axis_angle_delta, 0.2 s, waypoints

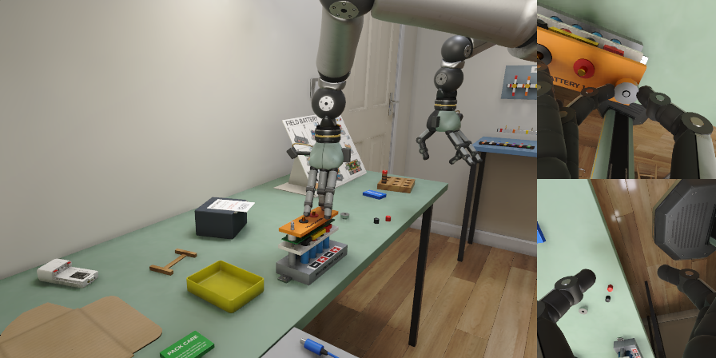R 447 -160 176, 0 -1 -100, -100 1 0, 62, tips 0 -41 138, 23 102 129, 0 39 140, -23 101 131. L 506 287 130, -2 1 -100, 45 -89 -1, 20, tips 0 20 144, 23 -84 143, 0 -18 147, -23 -78 145. Base. Camera -48 949 428, 73 -63 -27, -66 -75 -1

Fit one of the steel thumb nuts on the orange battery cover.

right position: 0.0 0.0 0.0; gripper: 6.2; thumb: 0.0 0.0 0.0; index: 0.0 0.0 0.0; middle: 0.0 0.1 0.0; ring: 0.0 0.2 -0.2
left position: 0.1 -0.1 0.0; rotation: -0.01 -0.01 -1.00 26.5; gripper: 0.5; thumb: 0.0 -1.3 -0.5; index: 0.0 -0.5 -0.4; middle: 0.0 2.1 -0.9; ring: 0.0 0.0 0.0
base: 0.0 0.0 0.0
